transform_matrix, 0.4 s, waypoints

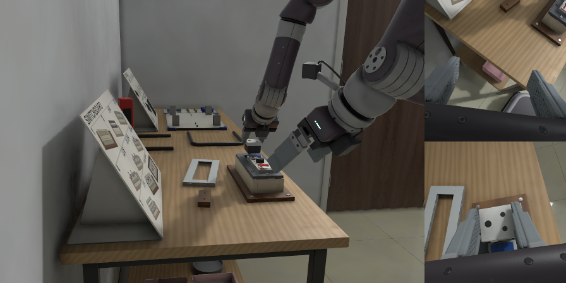R 402 -453 120, 3 -71 -70, -100 -2 -2, 44. L 446 48 209, 34 -60 -72, -87 -50 1, 94. Base. Camera 678 658 398, -13 -96 -25, -99 13 2
right matrix: 0.000 -1.000 0.028 0.402 -0.704 -0.020 -0.710 -0.453 0.710 -0.020 -0.704 0.120; gripper: 0.044
left matrix: 0.364 -0.868 0.337 0.446 -0.625 -0.496 -0.602 0.048 0.690 0.008 -0.724 0.209; gripper: 0.094
base: 0.000 0.000 0.000

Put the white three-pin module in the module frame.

right matrix: 0.000 -1.000 0.028 0.403 -0.704 -0.020 -0.710 -0.452 0.710 -0.019 -0.704 0.113; gripper: 0.032
left matrix: 0.364 -0.868 0.337 0.446 -0.626 -0.496 -0.602 0.048 0.690 0.008 -0.724 0.209
